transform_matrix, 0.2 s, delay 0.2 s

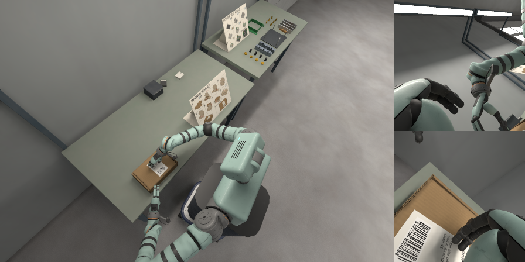R 481 68 881, 4 0 -100, 41 91 2, 29, tips 13 18 105, 17 60 105, 4 60 105. L 369 203 938, 49 -74 -47, -26 39 -88, 50, tips 12 -8 104, 17 -70 105, 3 -71 105. Base. Camera 174 343 2045, 16 -47 -87, -86 -50 11
right matrix: -0.910 0.414 0.036 0.481 0.414 0.910 0.002 0.068 -0.032 0.017 -0.999 0.881; gripper: 0.029; thumb: 0.013 0.018 0.105; index: 0.017 0.060 0.105; middle: 0.004 0.060 0.105
left matrix: -0.835 -0.260 0.485 0.369 -0.550 0.392 -0.737 0.203 0.001 -0.882 -0.470 0.938; gripper: 0.050; thumb: 0.012 -0.008 0.104; index: 0.017 -0.070 0.105; middle: 0.003 -0.071 0.105
base: 0.000 0.000 0.000

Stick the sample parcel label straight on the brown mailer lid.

right matrix: -0.909 0.413 0.053 0.467 0.415 0.910 0.028 0.070 -0.037 0.047 -0.998 0.867; thumb: 0.013 0.019 0.105
left matrix: -0.836 -0.258 0.485 0.358 -0.549 0.390 -0.739 0.225 0.001 -0.884 -0.468 0.962; thumb: 0.013 -0.008 0.104; index: 0.017 -0.071 0.105; middle: 0.004 -0.071 0.105
